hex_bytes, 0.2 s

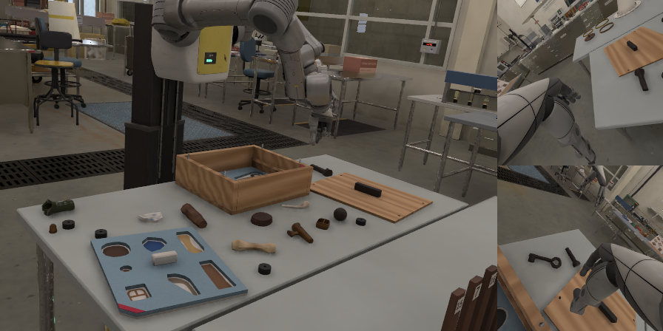R 268 372 1520, -1 100 0, 44 0 90, 16, tips 16 29 122, 17 74 123, 7 47 80, -11 44 71. L 336 315 1964, 0 100 0, -90 0 45, 104, tips 9 10 133, 25 -112 135, 6 -113 135, -11 -113 131. Base. Camera 529, 3 30 95, 99 -10 0

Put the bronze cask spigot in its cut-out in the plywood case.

7FD805801807803800D8D8008008008008008008008008008008008007FA7FE8037FD807800000800800800800800800800800800800800800800800800
